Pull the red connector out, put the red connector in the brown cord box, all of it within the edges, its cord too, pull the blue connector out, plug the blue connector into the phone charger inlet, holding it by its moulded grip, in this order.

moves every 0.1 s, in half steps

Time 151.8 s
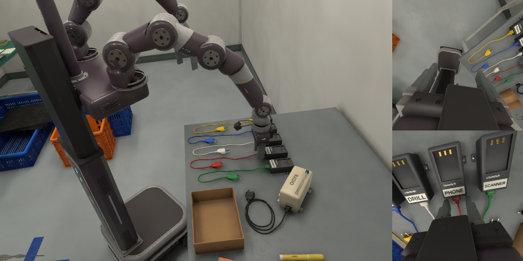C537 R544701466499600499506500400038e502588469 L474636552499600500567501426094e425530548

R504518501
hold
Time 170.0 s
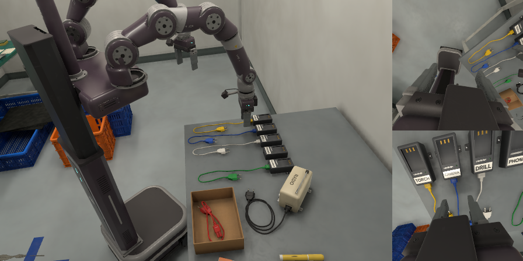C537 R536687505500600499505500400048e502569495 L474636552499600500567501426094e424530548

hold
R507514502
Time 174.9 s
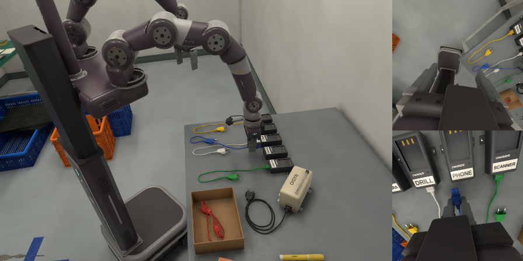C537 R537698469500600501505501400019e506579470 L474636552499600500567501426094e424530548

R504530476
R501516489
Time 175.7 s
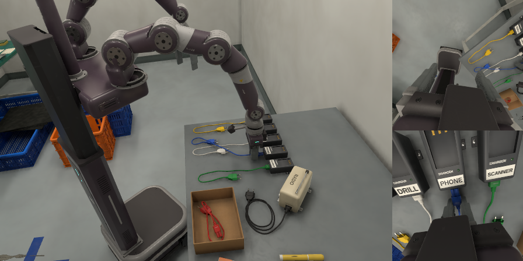C537 R539703466500600500505500400019e506584468 L474636552499600500567501426094e424530548

R513498501
R511498501
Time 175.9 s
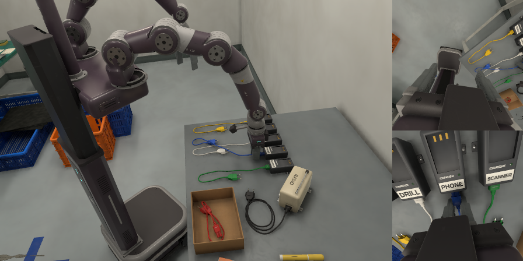C537 R540703466500600500505500400019e506585468 L474636552499600500567501426094e424530548

R509498502
R509498502
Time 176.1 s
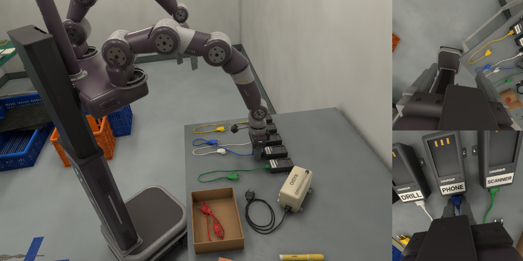C537 R542703466500600500505500400019e506586468 L474636552499600500567501426094e424530548

R506498500
R506498500
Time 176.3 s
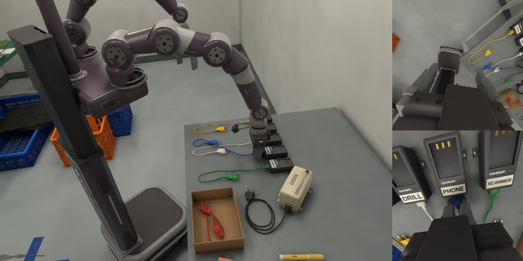C537 R542703466500600500505500400019e506586469 L474636552499600500567501426094e424530548

hold
R502498499
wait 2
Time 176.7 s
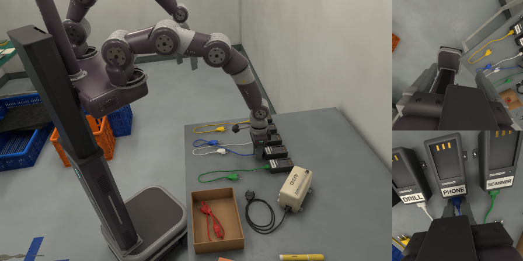C537 R543703466500600500505500400019e506587469 L474636552499600500567501426094e424530548

R504498499
R508498500
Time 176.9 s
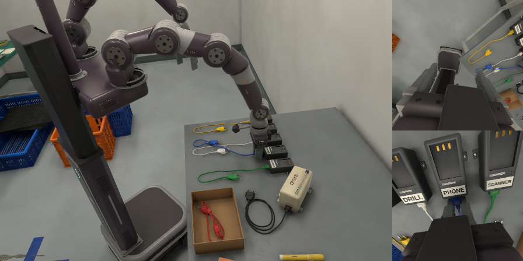C537 R543703466500600500505500400019e506587469 L474636552499600500567501426094e424530548

R513498501
R517498501
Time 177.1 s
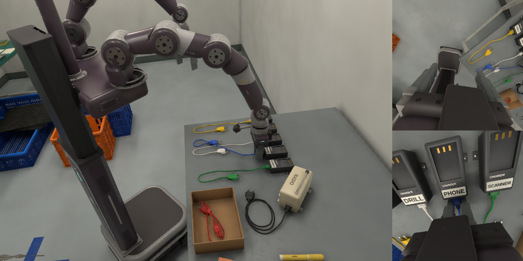C537 R543703466499600500505500400019e506588469 L474636552499600500567501426094e424530548

R517498501
R519496501
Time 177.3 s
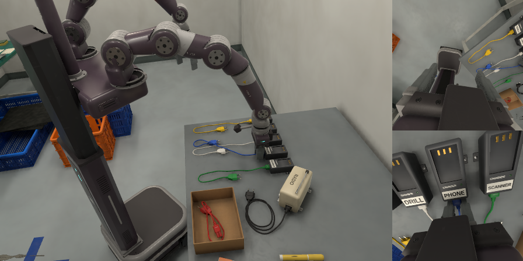C537 R544704466499600500505500400019e506588469 L474636552499600500567501426094e424531548

R523496500
R525496501
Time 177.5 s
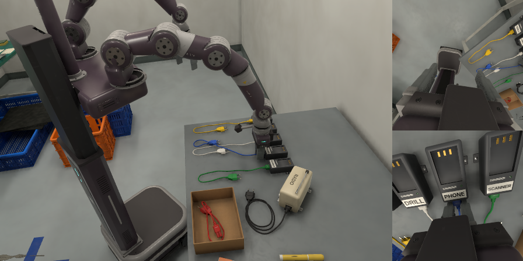C537 R544704466498600500505500400019e506589469 L473636552499600500567501426094e424531548

R530496502
R534496501
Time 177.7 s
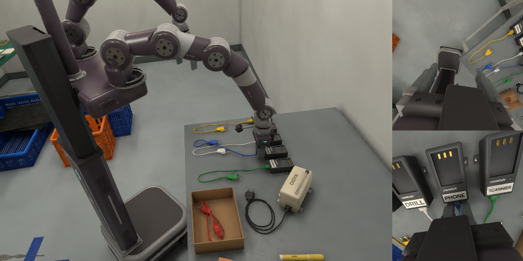C537 R545704466497600500505500400019e506590469 L473636552499600500567501426094e424531548

R532494501
hold
hold
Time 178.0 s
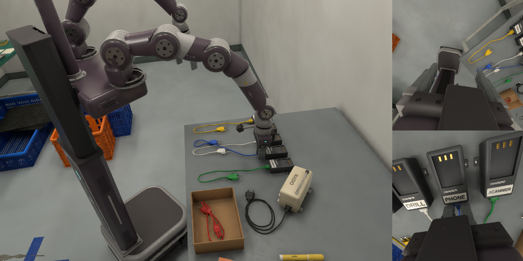C537 R546704466497600500505500400019e506591469 L473636552499600500567501426094e424531548

R513494501
R500494500
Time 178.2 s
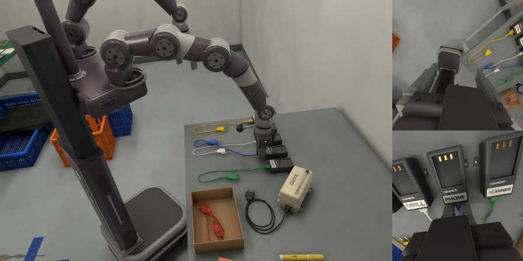C537 R546704466498600500505500400019e506591469 L473636552499600500567501426094e424531548

R496494499
R494494500
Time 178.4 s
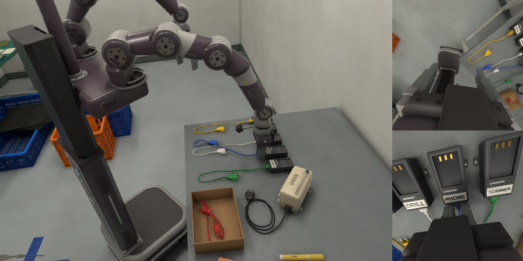C537 R546704466499600500505500400019e507589469 L474636552499600500567501426094e425531548

R494494500
hold
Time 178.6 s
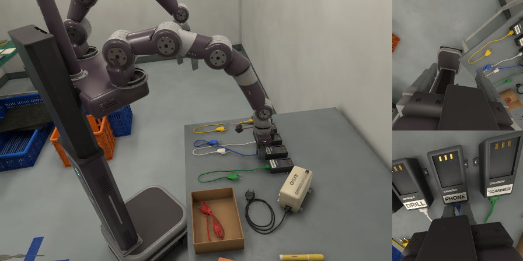C537 R546704466500600500505500400019e507588469 L474636552499600500567501426094e424530548

hold
hold
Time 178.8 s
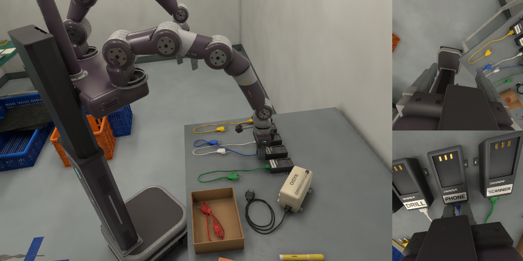C537 R546704466500600500505500400019e507588469 L474636552499600500567501426094e424530548

R496494499500500500526
R498494499
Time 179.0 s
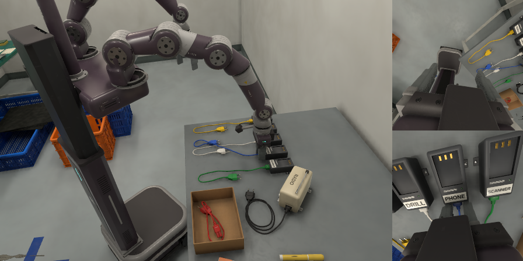C537 R546704466500600500505500400042e506588469 L474636552499600500567501426094e424530548

R498494501
R498494501
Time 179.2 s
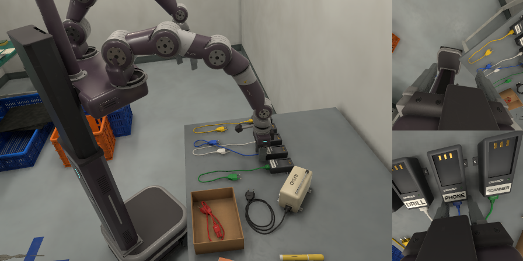C537 R545703466500600500505500400045e506588469 L474636552499600500567501426094e424530548

R496484501
R492466500
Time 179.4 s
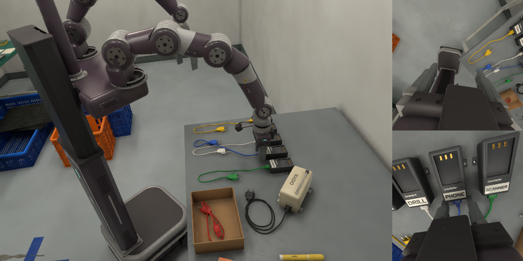C537 R545701466500600500505500400045e506587469 L474636552499600500567501426094e424530548

R481446499
R470432498500500500504
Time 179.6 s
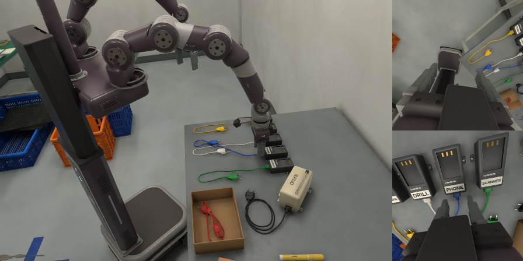C537 R543695466500600500505500400045e506580469 L474636552499600500567501426094e424530548

R466428497
R464432498
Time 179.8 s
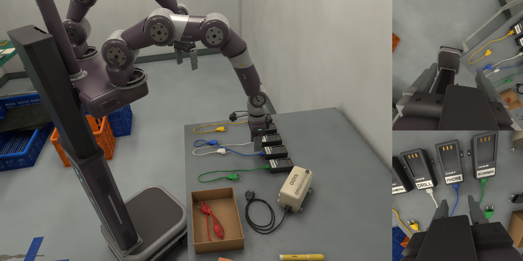C537 R540687466501600500505500400049e505571468 L474636552499600500567501426094e424530548

R470446498
R479464498
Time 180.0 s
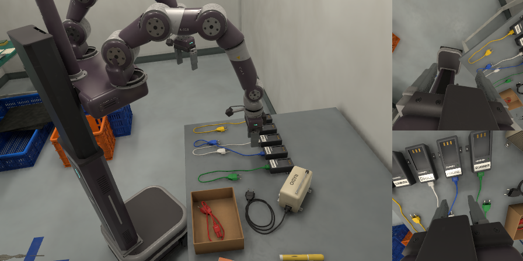C537 R537682466501600500505500400049e504564468 L474636552499600500567501426094e424530548

R489482499
hold
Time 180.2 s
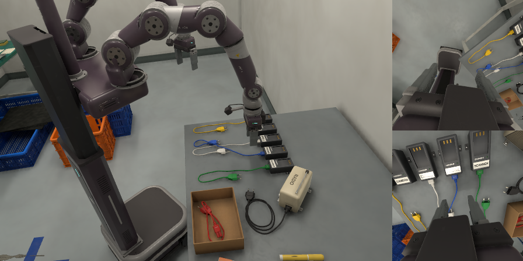C537 R536681466500600500505500400049e503562468 L474636552499600500567501426094e424530548

hold
hold
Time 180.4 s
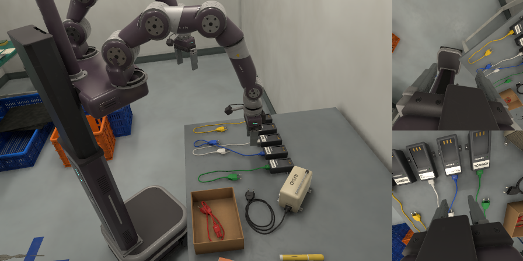C537 R536681466500600500505500400049e503562468 L474636552499600500567501426094e424530548

hold
hold
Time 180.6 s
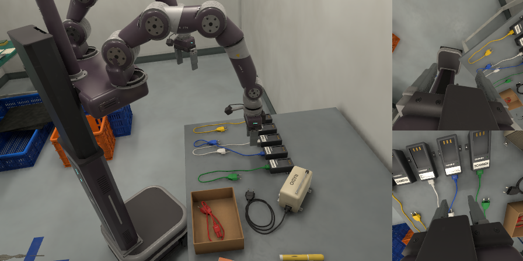C537 R536681466500600500505500400049e503562468 L474636552499600500567501426094e424530548

hold
hold
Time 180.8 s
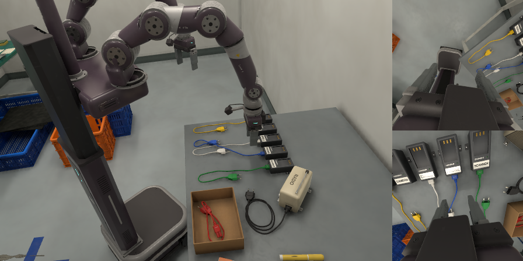C537 R536681466500600500505500400049e503562468 L474636552499600500567501426094e424530548

hold
hold
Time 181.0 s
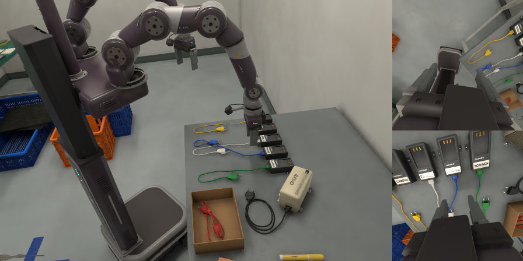C537 R536681466500600500505500400049e503562468 L474636552499600500567501426094e424530548

done
